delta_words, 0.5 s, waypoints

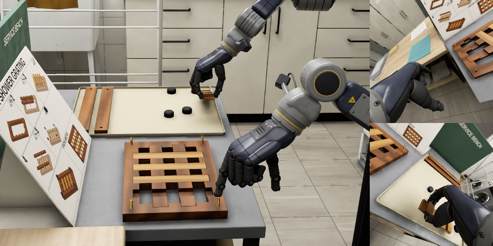R 80 590 1544, 0 100 0, -100 0 -7, 28, tips 15 26 124, 24 68 125, 6 68 125, -10 42 56, -22 42 51. L 124 519 883, 0 100 1, 98 0 22, 64, tips 15 7 124, 16 -102 125, 6 -44 74, -10 -40 66, -21 -39 60. Base. Camera 1545, 1 41 91, 100 -2 0

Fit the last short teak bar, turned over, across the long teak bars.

R left 26 up 53 near 76 tipnear 20 ccw 2 tipright 3 close 15t501511497i499495499m500494498r500500500l501500500 L right 3 up 12 away 30 tipaway 22 tipleft 5 close 30t500479500i500522500m500500501r500500500l500500500 B500500500
